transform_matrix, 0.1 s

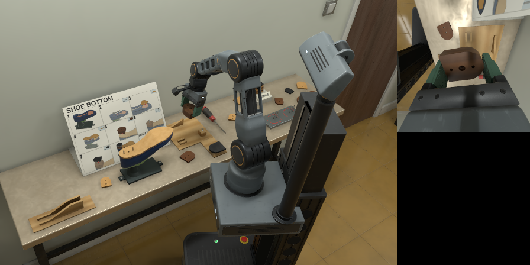R 244 -352 211, 18 11 -98, 57 -82 1, 70. Base. Camera 423 999 1293, -12 -74 -67, -99 10 7
matrix: 0.805 0.566 0.176 0.244 0.556 -0.824 0.108 -0.352 0.206 0.012 -0.978 0.211; gripper: 0.070
base: 0.000 0.000 0.000

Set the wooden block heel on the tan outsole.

matrix: 0.581 0.804 0.126 0.285 0.787 -0.595 0.166 -0.306 0.208 0.003 -0.978 0.232; gripper: 0.061
base: 0.000 0.000 0.001
